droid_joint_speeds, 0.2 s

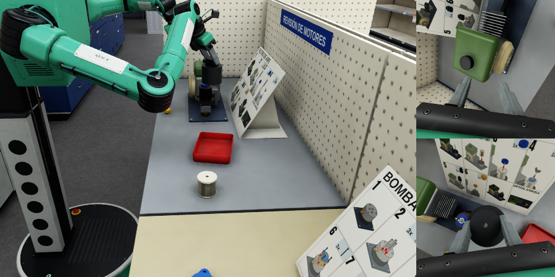R joints 68 15 -58 103 -130 94 40, 626 34 281, 44 27 -85, 51 -86 -1, 50. L joints 89 70 -84 128 -112 85 -27, 533 338 267, 42 9 -90, -90 -8 -43, 52. Torso joints 731. Base. Camera 526 -1236 614, 6 88 -47, 100 -7 1

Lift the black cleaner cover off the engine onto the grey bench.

[-0.29, 0.34, -0.05, 0.10, -0.19, -0.23, 0.03, 0.63, 0.00, 0.01, 0.00, 0.00, 0.00, -0.01, -0.01, 0.53, 0.000, 0.000, 0.000, 0.00]
